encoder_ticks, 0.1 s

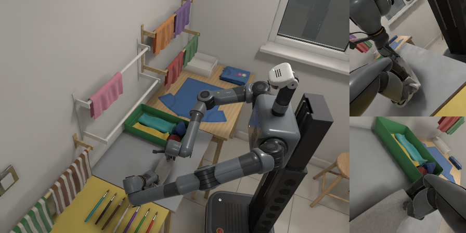R joints 74 16 -82 81 68 -109 166, 533 24 56, -1 10 -100, 6 -99 -10, 0, tips 18 44 120, 25 61 125, 6 59 124, -13 55 121. L joints 76 42 -124 38 -4 86 46, 588 209 56, -9 -16 -98, 45 87 -19, 1, tips 18 -42 121, 25 -59 125, 6 -60 125, -13 -53 121. Torso joints 617. Base. Camera 465 1039 1346, 4 -73 -68, -99 -12 7
2886,2226,1111,2969,2826,809,3942,0,18,44,120,25,61,125,6,59,124,-13,55,121,2918,2527,640,2480,2005,3025,2572,1,18,-42,121,25,-59,125,6,-60,125,-13,-53,121,617,0,0,2048

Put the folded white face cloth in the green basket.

2915,2223,1097,2963,2859,800,3950,0,20,65,109,23,41,117,6,51,120,-13,54,121,2940,2548,643,2518,1995,3013,2586,0,21,-66,109,23,-40,117,6,-50,121,-13,-53,120,617,0,0,2048
